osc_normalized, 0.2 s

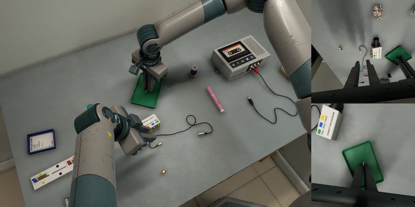R 579 -476 798, 0 0 -100, 86 -51 0, 8. L 524 -241 896, -37 -38 -85, 71 -71 0, 22. Camera 459 63 1596, 8 -51 -86, -97 -22 3

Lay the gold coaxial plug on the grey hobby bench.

[0.000, 0.001, -0.003, 0.000, 0.000, 0.000, 0.99, 0.037, 0.039, 0.061, 0.000, 0.000, 0.000, 0.64]
